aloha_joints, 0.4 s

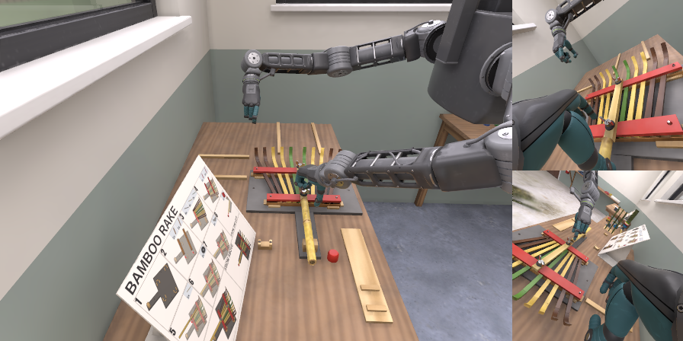R joints 68 20 -52 46 89 -84 -73, 665 -152 180, 0 0 -100, 0 100 0, 25, tips 16 19 106, 16 75 108, 6 43 74, -10 40 66. L joints 81 61 -114 108 99 -15 -28, 487 160 78, 10 -18 -98, -49 85 -21, 53, tips 15 -1 124, 15 -93 125, 7 -44 74, -10 -40 66. Torso joints 398. Base. Camera 621 937 650, 3 -84 -54, -100 -4 0
[1.417, 1.057, -1.982, 1.890, 1.728, -0.258, -0.495, 0.55, 0.015, -0.001, 0.124, 0.015, -0.093, 0.125, 0.007, -0.044, 0.074, -0.010, -0.040, 0.066, 1.187, 0.349, -0.905, 0.803, 1.562, -1.472, -1.268, 0.26, 0.016, 0.019, 0.106, 0.016, 0.075, 0.108, 0.006, 0.043, 0.074, -0.010, 0.040, 0.066, 0.398, 0.000, 0.000, 0.000]

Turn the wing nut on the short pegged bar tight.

[1.369, 1.068, -1.935, 1.965, 1.006, -0.298, 0.309, 0.28, 0.016, -0.017, 0.106, 0.016, -0.072, 0.107, 0.007, -0.044, 0.074, -0.010, -0.040, 0.066, 1.186, 0.351, -0.905, 0.806, 1.562, -1.472, -1.267, 0.26, 0.016, 0.019, 0.106, 0.016, 0.075, 0.108, 0.006, 0.043, 0.075, -0.010, 0.040, 0.066, 0.398, 0.000, 0.000, 0.000]
